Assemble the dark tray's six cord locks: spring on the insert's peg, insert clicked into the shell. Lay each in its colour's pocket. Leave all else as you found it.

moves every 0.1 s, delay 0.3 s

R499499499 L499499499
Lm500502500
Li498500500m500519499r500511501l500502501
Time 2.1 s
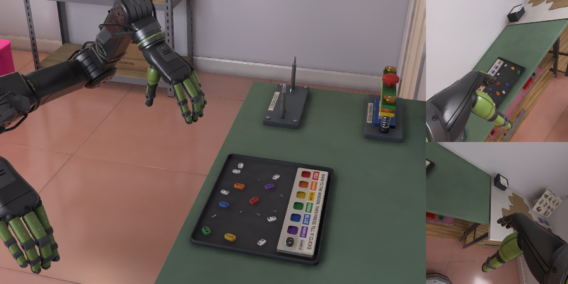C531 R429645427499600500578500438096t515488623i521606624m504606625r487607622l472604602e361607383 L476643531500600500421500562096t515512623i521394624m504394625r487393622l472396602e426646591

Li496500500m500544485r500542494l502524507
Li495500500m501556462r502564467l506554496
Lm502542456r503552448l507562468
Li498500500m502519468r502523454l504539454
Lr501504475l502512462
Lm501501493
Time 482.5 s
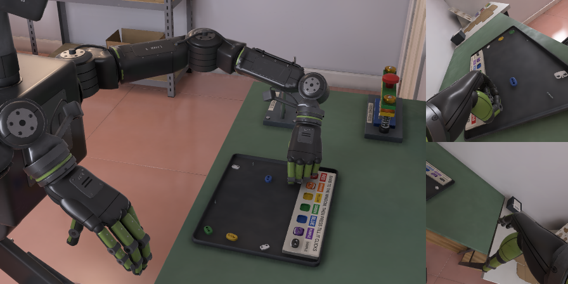C531 R461643421500600500594500466096t515488623i521606624m504606625r487607622l472604602e384626384 L545694538491600498519504598000t518460606i519446609m507456569r490459561l478460555e494637598

hold
hold
hold
hold
hold
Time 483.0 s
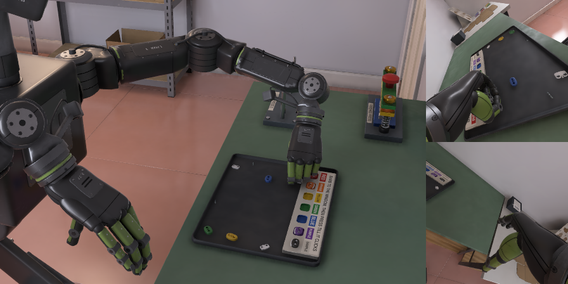C531 R461643421500600500594500466096t515488623i521606624m504606625r487607622l472604602e384626384 L545694538491600498519504598000t518460606i519446609m507456569r490459561l478460555e494637598

hold
hold
hold
hold
hold
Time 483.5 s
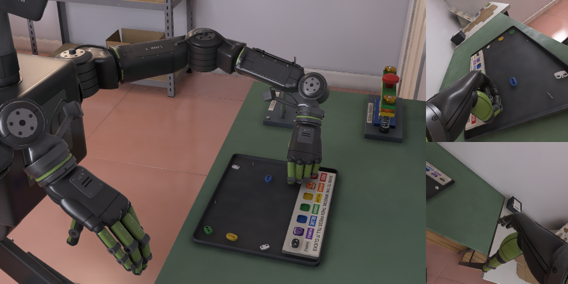C531 R461643421500600500594500466096t515488623i521606624m504606625r487607622l472604602e384626384 L545694538491600498519504598000t518460606i519446609m507456569r490459561l478460555e494637598

hold
hold
hold
hold
Lt500498499i501503498
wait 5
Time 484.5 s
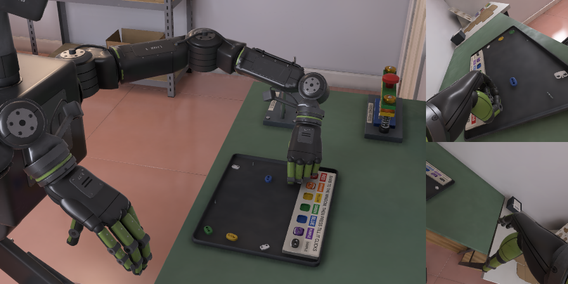C531 R461643421500600500594500466096t515488623i521606624m504606625r487607622l472604602e384626384 L545694538491600498519504598000t518460606i519447608m507456569r490459561l478460555e493637598

L500498500
hold
L501499500
hold
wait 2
L500499500
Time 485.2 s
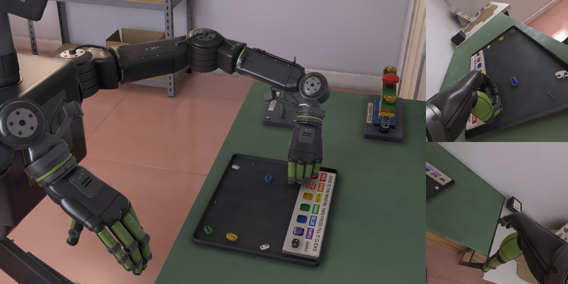C531 R461643421500600500594500466096t515488623i521606624m504606625r487607622l472604602e384626384 L546694538491600498519504598000t518460606i519447608m507456569r490459561l478460555e494637597

hold
L500499500
hold
hold
hold
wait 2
